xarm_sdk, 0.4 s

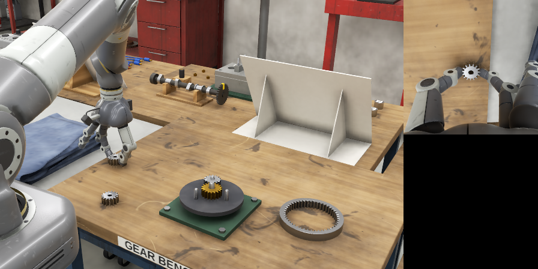R 686 261 874, 0 0 -100, 23 97 0, 33, tips 0 -29 175, 30 118 163, 0 27 177, -30 117 163. Base. Camera -283 -513 1500, 81 42 -42, 46 -89 1
arm.set_servo_cartesian([686.3, 261.2, 874.2, -179.9, -0.2, 166.5])
arm.set_gripper_position(186)
arm.move_thumb(0.0, -29.2, 175.3)
arm.move_index(30.3, 118.0, 162.6)
arm.move_middle(0.0, 27.3, 177.5)
arm.move_ring(-30.3, 116.9, 163.0)
base.move(0.0, 0.0, 0.0)

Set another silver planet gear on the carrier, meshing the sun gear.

arm.set_servo_cartesian([685.2, 257.0, 922.8, -180.0, -0.1, 166.3])
arm.set_gripper_position(104)
arm.move_thumb(0.0, -3.9, 165.4)
arm.move_index(30.3, 105.0, 171.4)
arm.move_middle(0.0, -11.9, 159.3)
arm.move_ring(-30.3, 104.8, 171.1)
base.move(0.2, 0.0, 0.0)
